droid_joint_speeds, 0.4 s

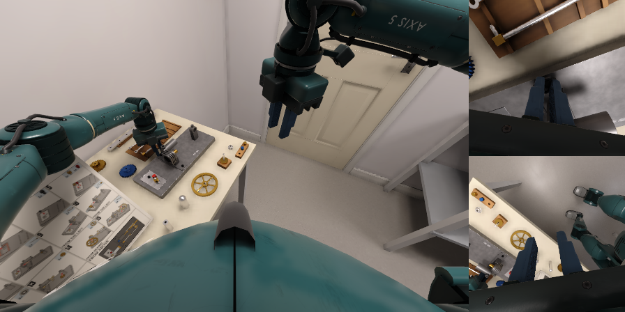R joints 101 33 -83 109 -76 99 -40, 396 -93 343, -1 0 -100, -88 -47 1, 28. L joints 72 27 -96 38 -86 72 35, 589 306 40, -6 -4 -100, 42 -91 1, 9. Torso joints 489. Base. Head 0 50. Camera 108 0 592, 64 0 -77, 0 -100 0

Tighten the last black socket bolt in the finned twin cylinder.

[0.00, 0.00, 0.00, -0.01, 0.00, 0.00, -0.01, 0.75, -0.02, 0.05, 0.04, 0.04, 0.03, -0.03, 1.03, 0.78, 0.000, 0.000, 0.000, 0.000, 0.00, 0.00]
